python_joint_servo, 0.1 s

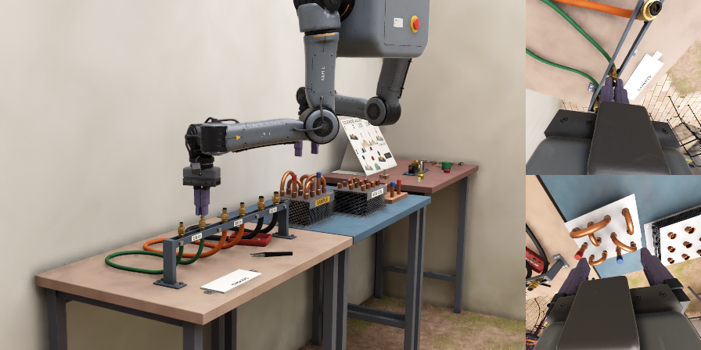R joints 8 2 10 91 1 -100 -11, 476 -327 254, 0 0 -100, 0 -100 0, 94. L joints -6 -4 48 96 -68 -89 -47, 288 429 176, 0 0 -100, -92 -40 0, 6. Torso joints 718. Base. Camera -1073 1828 592, 62 -76 -16, -77 -63 1
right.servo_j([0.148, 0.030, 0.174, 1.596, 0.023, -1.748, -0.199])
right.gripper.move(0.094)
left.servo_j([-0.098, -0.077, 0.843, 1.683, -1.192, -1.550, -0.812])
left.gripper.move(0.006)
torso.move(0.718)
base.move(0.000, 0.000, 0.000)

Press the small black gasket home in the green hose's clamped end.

left.servo_j([-0.112, -0.059, 0.819, 1.672, -1.177, -1.527, -0.801])
left.gripper.move(0.000)
